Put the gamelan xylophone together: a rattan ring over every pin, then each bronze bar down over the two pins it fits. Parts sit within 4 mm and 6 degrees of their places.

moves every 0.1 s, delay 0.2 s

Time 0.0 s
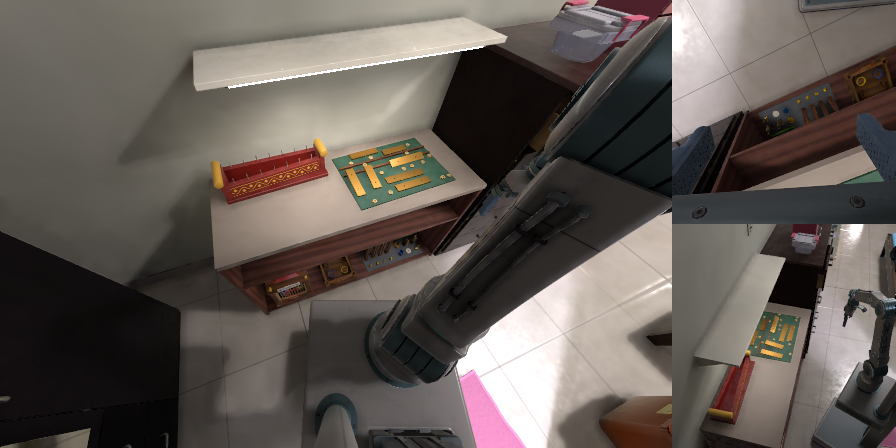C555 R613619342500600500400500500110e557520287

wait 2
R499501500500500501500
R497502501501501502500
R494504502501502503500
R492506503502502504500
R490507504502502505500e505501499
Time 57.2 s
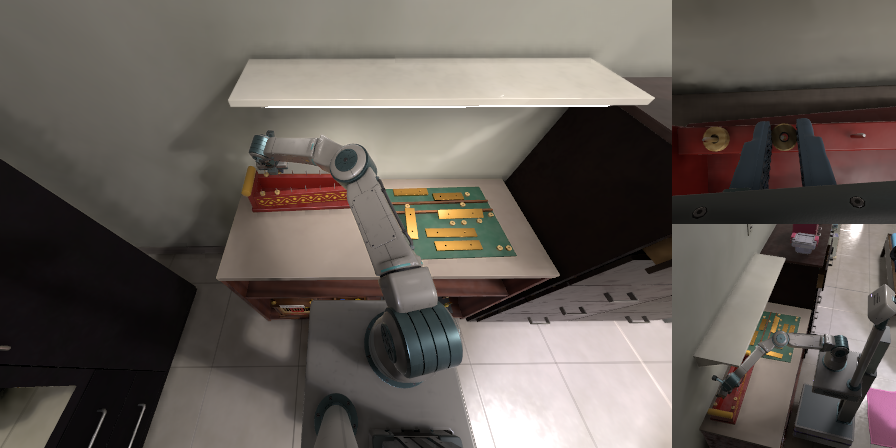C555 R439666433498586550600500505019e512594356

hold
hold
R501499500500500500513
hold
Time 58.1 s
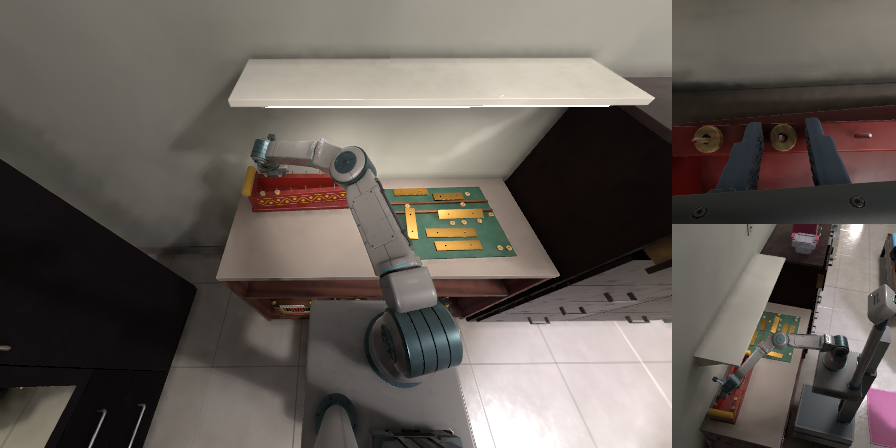C555 R439669433498586550600500505032e512596357

R508466494
R517461488500499500500
R530472480500496500500
R539486474499494500500
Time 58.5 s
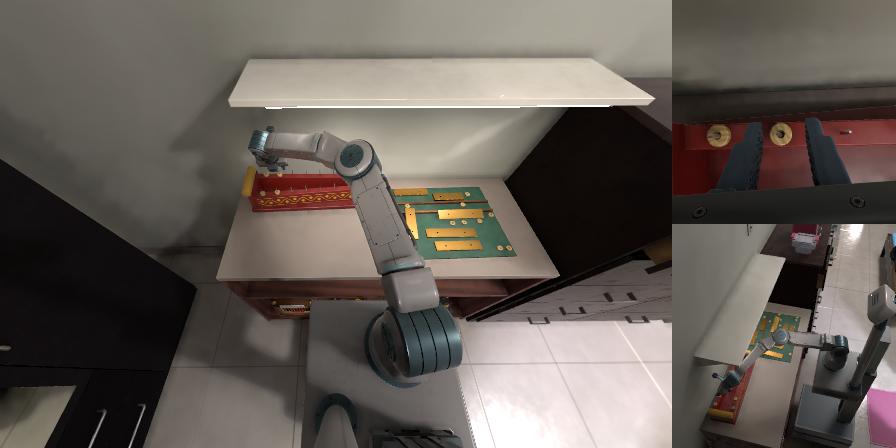C555 R441659431498586550600500505032e515591356

R544496470499493500500
R545500469499491500500
R545501469499490500500e555479489
R544501469499490500500e553482486
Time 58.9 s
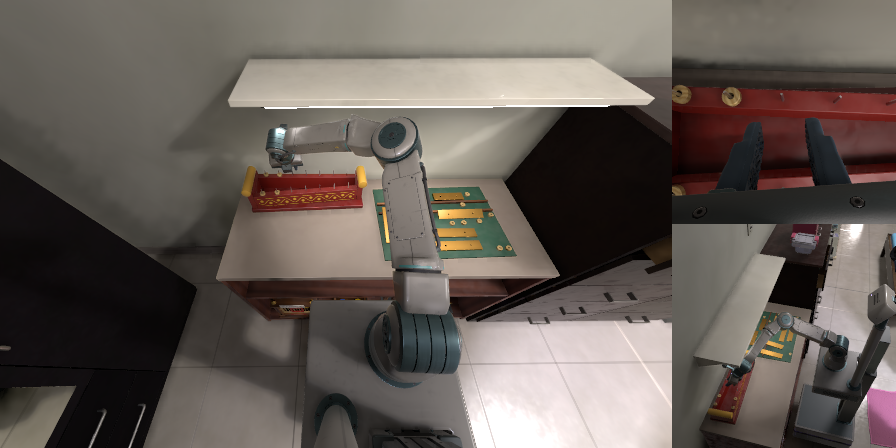C555 R457653420493586550599500514032e535577355

R544501469500489500500e553482482
R544501468499488500500e551483479
R544501469499487500500e549485476
R544501469499487500500e548487473
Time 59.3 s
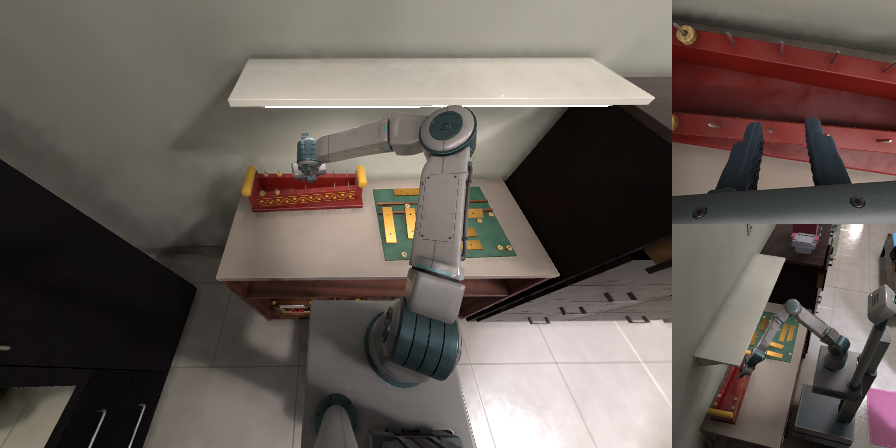C555 R476653407485586548596500530032e557568350

R544501469500487500500e547488470
R544500469500487500500e546490467
R544503469499487500500e544493465
R544505469499487500500e542495463
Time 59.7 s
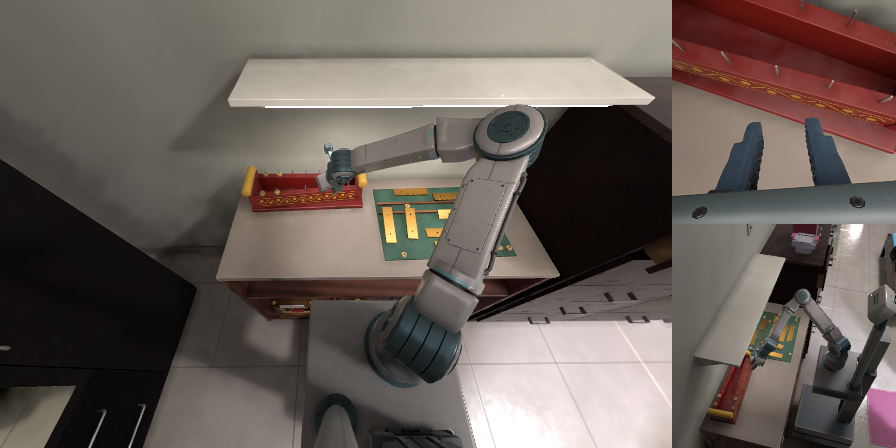C555 R495653394476586545588500547032e578561338

R544507469499486499500e540497462
R544509469500486500500e538500460
R543511470500487500500e536503460
R543513470499488500500e534507460
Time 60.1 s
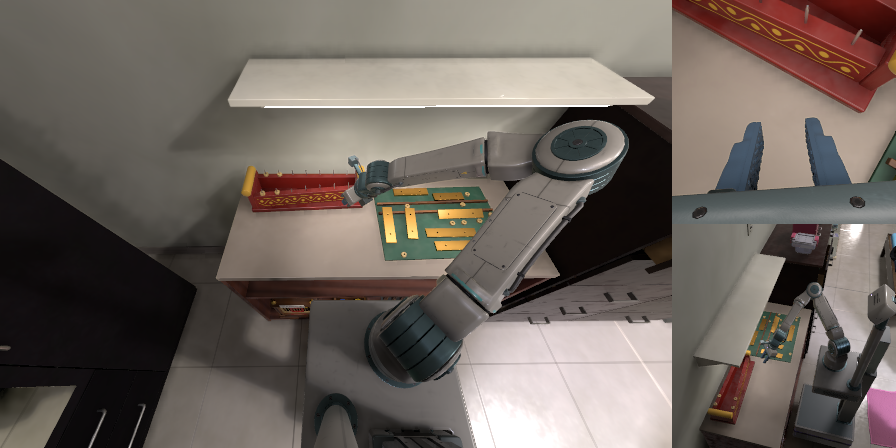C555 R514655381469587539577500564032e596559323

R542514470499488500500e533512459
R543515470500488500500e534517456
R543515470500489499500e534523453
R543515469500489499500
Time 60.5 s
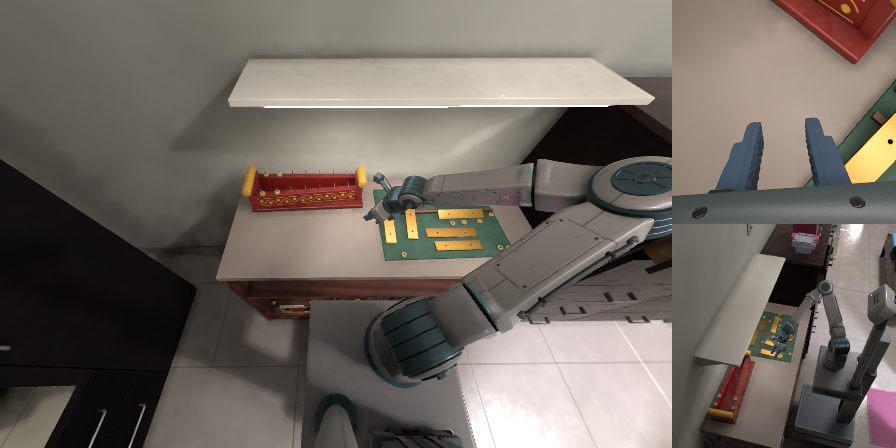C555 R532660369462586532565500576032e611562305

R543515470500490500500
R543516470500491500500
R540521472499492499500
R534525476499493499500
